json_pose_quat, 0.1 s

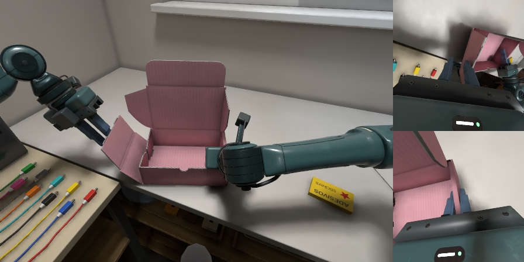R 471 -76 37, 73 0 -68, -1 -100 -2, 9. L 464 226 106, -1 -47 -89, -1 -89 47, 25. Base. Head 0 40. Camera 114 0 422, 77 0 -64, 0 -100 0
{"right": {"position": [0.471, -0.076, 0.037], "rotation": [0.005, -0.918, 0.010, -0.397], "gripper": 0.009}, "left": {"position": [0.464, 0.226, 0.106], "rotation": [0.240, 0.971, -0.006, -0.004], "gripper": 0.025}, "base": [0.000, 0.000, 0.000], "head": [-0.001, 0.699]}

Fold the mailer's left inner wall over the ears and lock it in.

{"right": {"position": [0.471, -0.076, 0.034], "rotation": [0.007, -0.915, 0.006, -0.403], "gripper": 0.000}, "left": {"position": [0.465, 0.199, 0.116], "rotation": [0.158, 0.987, -0.005, -0.004], "gripper": 0.043}}
